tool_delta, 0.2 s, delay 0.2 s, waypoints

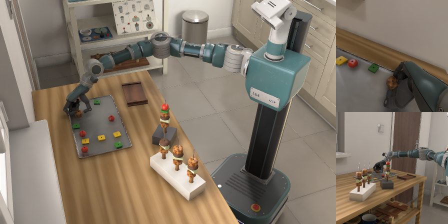R -375 1051 1262, 12 94 -32, -94 1 -33, 26, tips 17 19 106, 16 75 108, 6 43 74, -10 40 66, -22 39 60. Base. Camera 1820, 1 63 78, 100 -2 0

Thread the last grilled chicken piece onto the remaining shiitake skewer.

R500500500499500500497t500503500i500497499m500500501r500500500l501501499 B500500500
